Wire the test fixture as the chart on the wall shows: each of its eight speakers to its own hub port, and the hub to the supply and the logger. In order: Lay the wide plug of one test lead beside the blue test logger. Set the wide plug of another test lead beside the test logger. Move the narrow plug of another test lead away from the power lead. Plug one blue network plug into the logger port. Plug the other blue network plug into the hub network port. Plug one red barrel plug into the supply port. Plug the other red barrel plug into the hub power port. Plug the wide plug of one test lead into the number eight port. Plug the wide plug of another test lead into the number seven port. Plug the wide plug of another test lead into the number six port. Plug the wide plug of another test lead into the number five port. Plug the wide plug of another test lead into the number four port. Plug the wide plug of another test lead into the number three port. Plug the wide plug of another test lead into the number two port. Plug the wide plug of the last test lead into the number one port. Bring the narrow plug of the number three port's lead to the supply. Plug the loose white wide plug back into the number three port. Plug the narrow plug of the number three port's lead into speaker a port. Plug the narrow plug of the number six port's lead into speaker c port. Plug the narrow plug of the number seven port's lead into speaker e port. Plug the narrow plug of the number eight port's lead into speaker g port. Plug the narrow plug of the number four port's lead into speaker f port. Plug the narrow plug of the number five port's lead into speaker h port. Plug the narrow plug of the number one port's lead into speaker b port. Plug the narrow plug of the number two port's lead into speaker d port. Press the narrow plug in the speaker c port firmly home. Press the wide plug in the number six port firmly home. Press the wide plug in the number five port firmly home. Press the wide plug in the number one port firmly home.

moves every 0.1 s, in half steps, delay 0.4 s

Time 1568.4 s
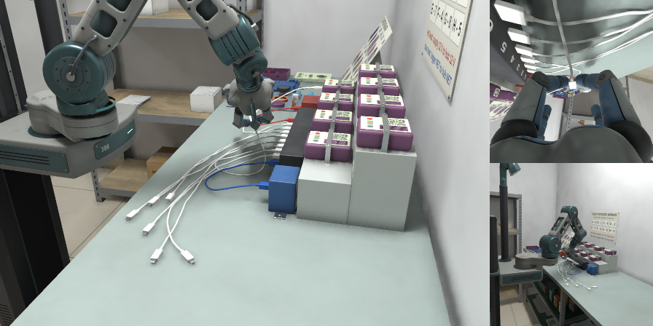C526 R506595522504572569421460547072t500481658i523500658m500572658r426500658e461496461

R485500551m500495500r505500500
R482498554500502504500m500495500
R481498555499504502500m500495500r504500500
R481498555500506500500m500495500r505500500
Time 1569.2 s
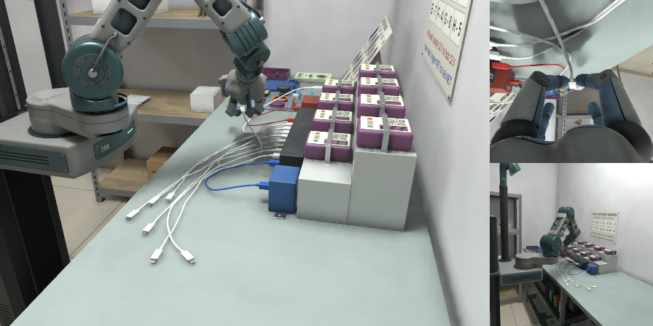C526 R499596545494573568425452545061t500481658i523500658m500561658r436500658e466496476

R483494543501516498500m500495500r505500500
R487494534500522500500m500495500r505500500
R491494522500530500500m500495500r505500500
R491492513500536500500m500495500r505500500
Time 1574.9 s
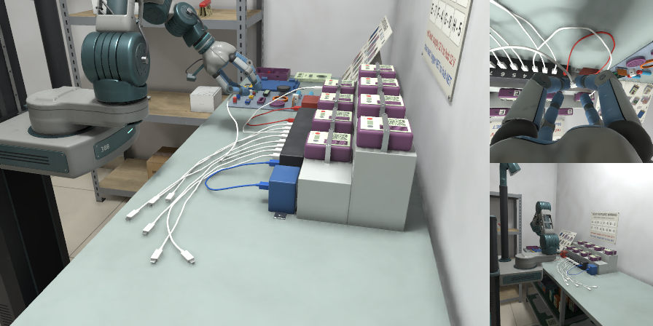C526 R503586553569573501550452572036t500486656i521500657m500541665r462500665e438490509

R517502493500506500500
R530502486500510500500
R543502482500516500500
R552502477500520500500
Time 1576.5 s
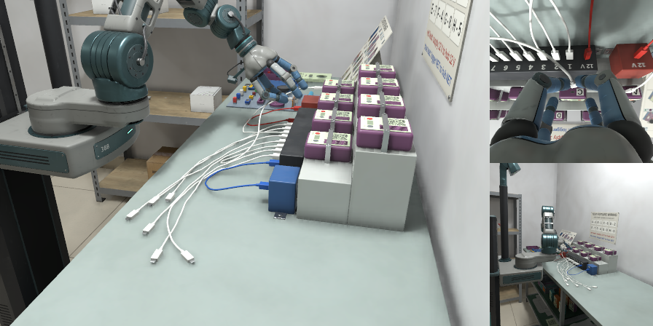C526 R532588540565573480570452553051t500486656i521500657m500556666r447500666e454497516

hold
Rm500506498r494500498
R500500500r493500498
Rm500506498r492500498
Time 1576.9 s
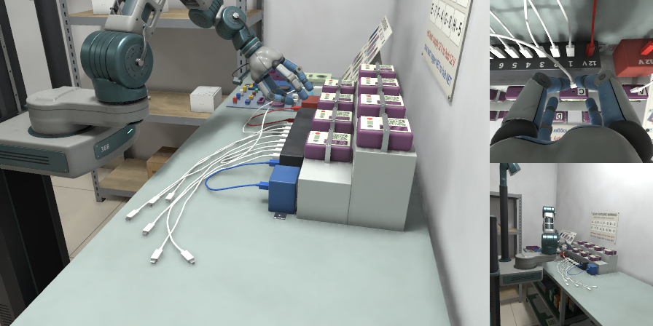C526 R534589539565573480570452553051t500486656i521500657m500556666r447500666e455498515

Rm500506498r489500498
Rm500507498r488500498
Rm500508498r488500498
Rm500509497r489500497
hold
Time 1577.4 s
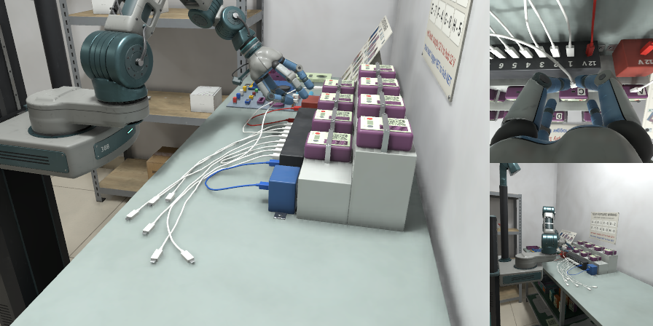C526 R534589539565573480570452553057t500486656i521500657m500562664r440500665e455498515

hold
Rm500510497r489500496
hold
hold
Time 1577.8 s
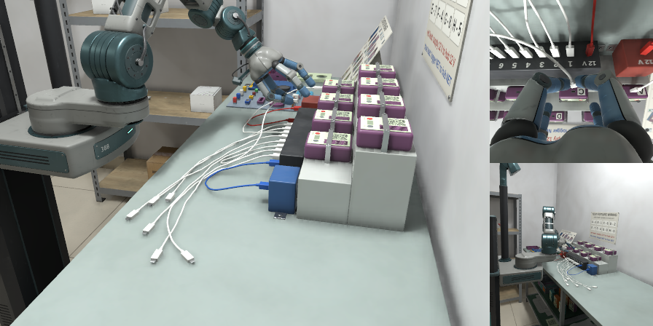C526 R534589539565573480570452553066t500486656i521500657m500571662r426500662e455498515

Rt500492504
Rt500488505
Rt500488505
Rt500500499
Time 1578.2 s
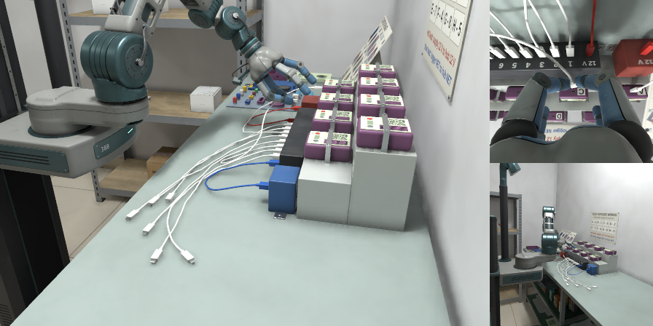C526 R534589539565573480570452553075t500486656i521500657m500580658r416500658e455498515

Rt500506497
Rt500508497
Rt500509497
Rt500510497
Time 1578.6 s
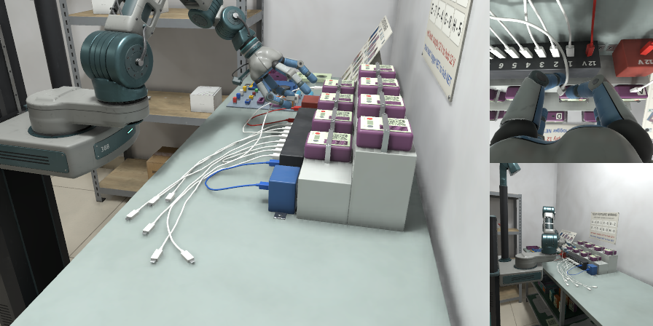C526 R534589539565573480570452553090t500474661i496500642m500583658r413500657e455498515

Rt500510496
hold
Rt500500499
Rt500494502
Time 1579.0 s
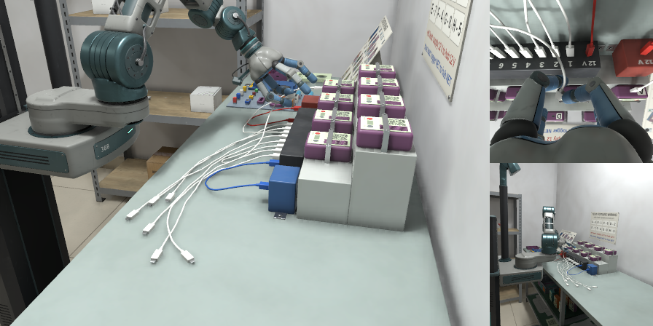C526 R534589539565573480570452553081t500482658i491500638m500583658r413500657e455498515

Rt500493503
Ri510500509
Ri515500511
Ri515500511
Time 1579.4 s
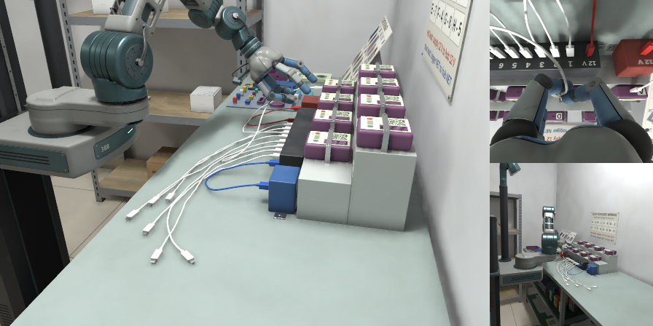C526 R534589539565573480570452553074t500489655i491500638m500583658r413500657e455498515

Ri516500510
Ri512500507
Ri510500506
Ri506500504
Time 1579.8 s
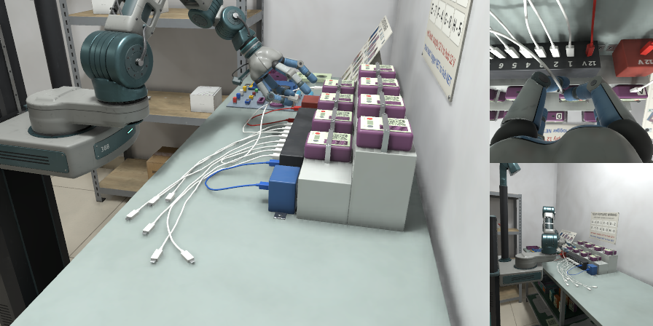C526 R534589539565573480570452553081t500483657i501500647m500583658r413500657e455498515

hold
hold
hold
hold
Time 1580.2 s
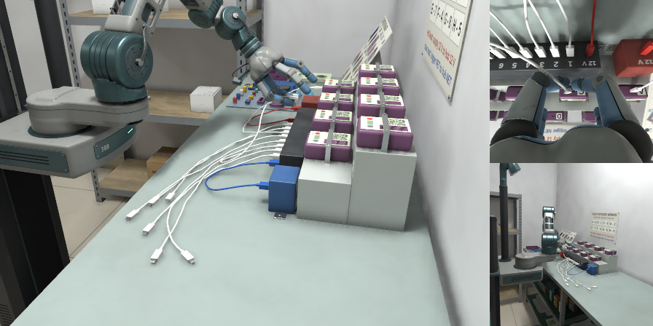C526 R534589539565573480570452553081t500483657i515500656m500583658r413500657e455498515

hold
hold
hold
R497500501
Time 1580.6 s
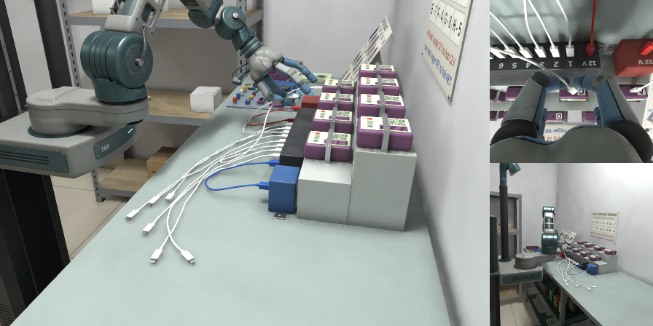C526 R534589539565573480570452553081t500482657i518500657m500583658r413500657e455498515

R496500500
R493500501
R490500502
R487500503500498500500
R485500503500496500500
R482500504500496500500
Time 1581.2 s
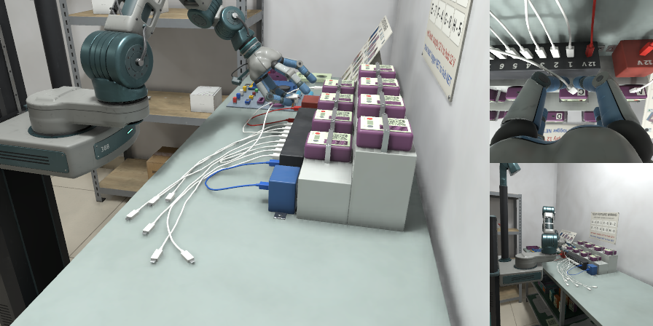C526 R533589540565573480570452553081t500482657i518500657m500583658r413500657e454497516

R478500507500494500500
R476502508500492500500
R476502508502490501500
R476502508500490500500
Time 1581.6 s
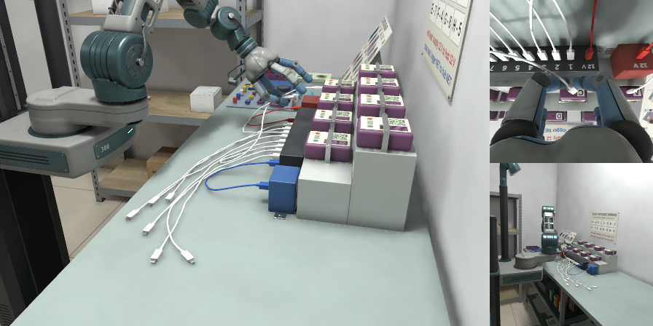C526 R530589540566573481569452554081t500482657i518500657m500583658r413500657e453497515

R473502509500492500500
R473502509500492500500
R474502507500490500500
R476504508499490502500
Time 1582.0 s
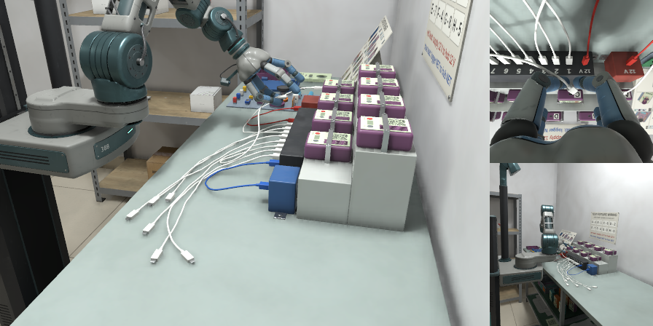C526 R525589542567573486565451559081t500482657i518500657m500583658r413500657e449495513

R473506509499490502500
R473506509500490500500
R473506509500488500500
R471508508500488500500
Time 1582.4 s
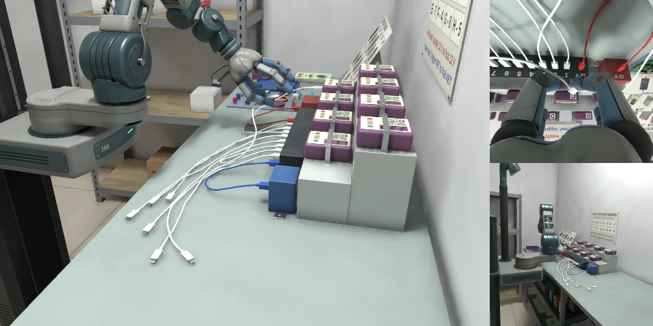C526 R520590544568573490561451562081t500482657i518500657m500583658r413500657e447494512

R471510508500488500500
R471510508500488500500
R472510506500488500500
R471510508500488500500
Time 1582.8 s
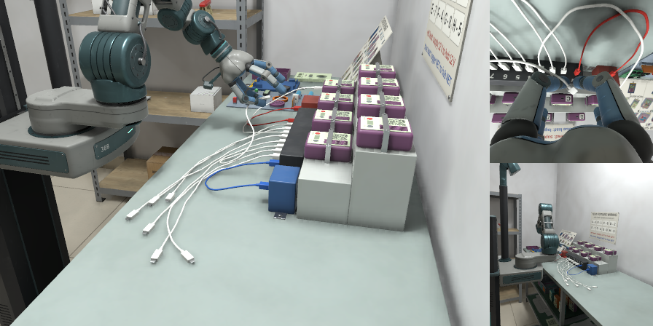C526 R513591546568573496555452568081t500482657i518500657m500583658r413500657e444493511

R471510508501486503500
R471512508499486502500
R472512506500488500500
R471512508500488500500e486506493
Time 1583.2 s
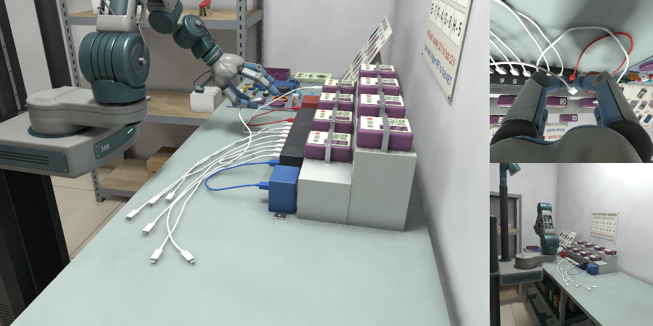C526 R507594548569573503549451573081t500482657i518500657m500583658r413500657e441492510

R472512506500488500500e487502491
R473512504500488500500
R476514508500488500500
R477514506502488501500
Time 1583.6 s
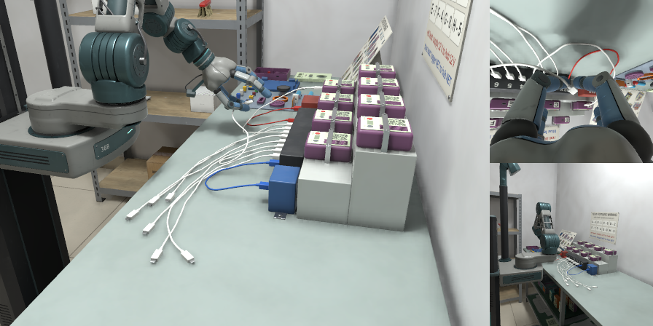C526 R501596550568573509542452577081t500482657i518500657m500583658r413500657e438492509

R477516502499488502500
R479518502500488500500
R479518505500488500500
R480518503500488500500
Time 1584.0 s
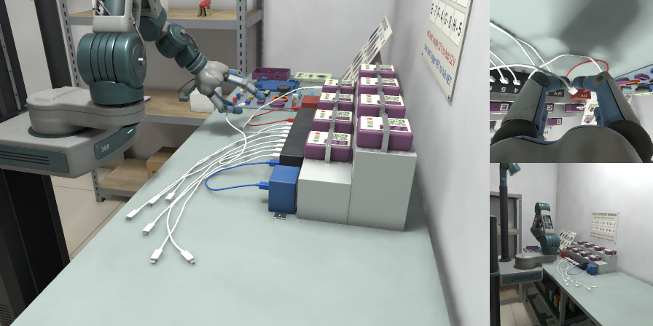C526 R496599551567573514535452580081t500482657i518500657m500583658r413500657e437492509

R481518502500488500500e492508498
R480518503500488500500e490512497
R481516502500490500500
R483518503499490502500
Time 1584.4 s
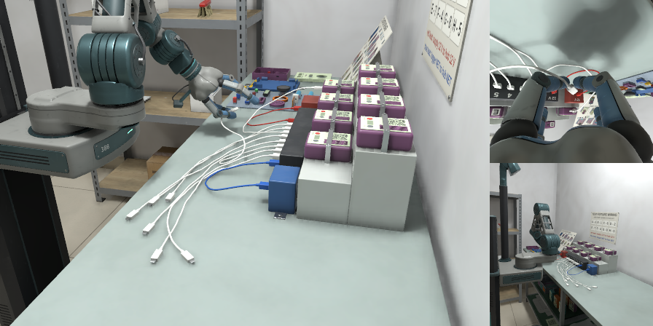C526 R492602552565573520528452583081t500482657i518500657m500583658r413500657e435493511

R487518503499492502500
R488516501500492500500
R491514500
R494516499502496501500
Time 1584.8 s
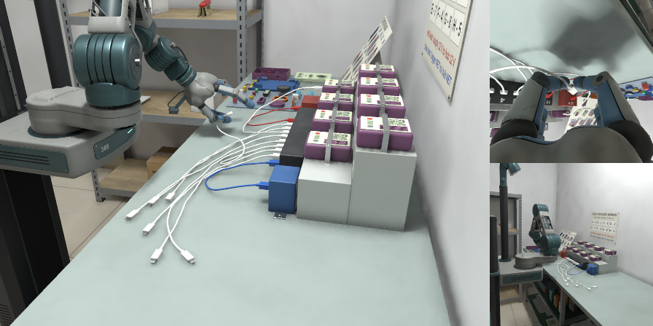C526 R488606553564573525521452585081t500482657i518500657m500583658r413500657e433495511

R496514500
R496514500500498500500
R497512501
R497510501500498500500
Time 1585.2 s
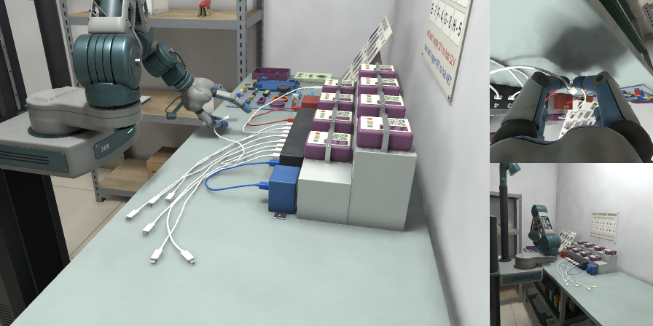C526 R485610553562573529517452586081t500482657i518500657m500583658r413500657e433498514

R498506499
R498502499
hold
hold
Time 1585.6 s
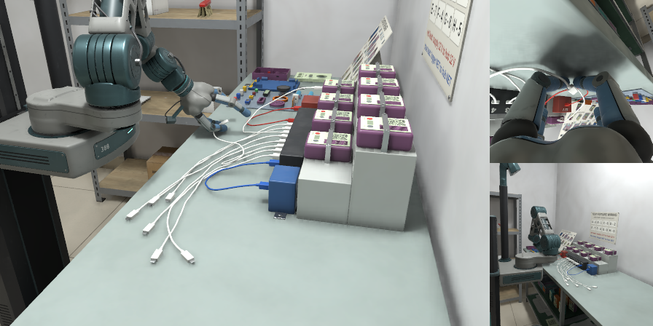C526 R485613553562573529516452586081t500482657i518500657m500583658r413500657e432499516

Rt500487500i508500499
hold
Rt500487500i509500500
Rt500483501i508500501
R499504497t500480502i510500501
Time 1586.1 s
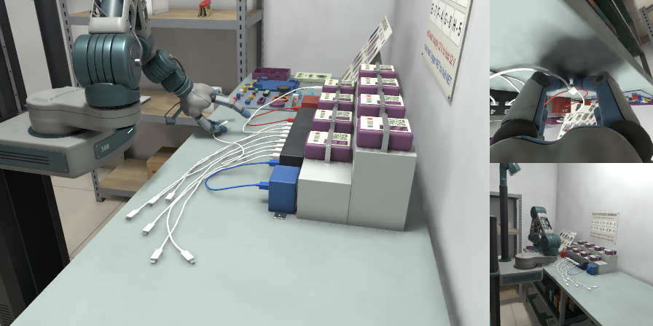C526 R484613553561573530516452586082t500482658i518500657m500583658r413500657e432500516

R499506497t500479503i513500502
Rt500481505i514500502
Rt500487506i513500503
Rt500495506i511500503
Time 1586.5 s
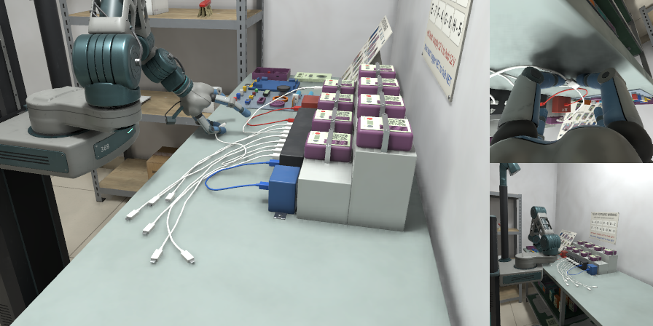C526 R484612554562573530515451586092t500472655i526500657m500583658r413500657e432499516

Rt500500505i506500503
hold
hold
Rt500499496i495500500
